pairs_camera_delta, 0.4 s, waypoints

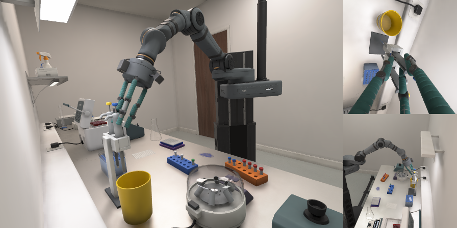R -160 23 546, -33 93 -16, 17 -11 -98, 35. Base. Camera 364, -8 -98 -17

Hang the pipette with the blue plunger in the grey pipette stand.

position x=+0 y=-1 z=+0 rotation rx=-0.6 ry=+0.4 rz=-0.4 grip=+19 | base forward=+0 left=+0 turn_left=+0.0
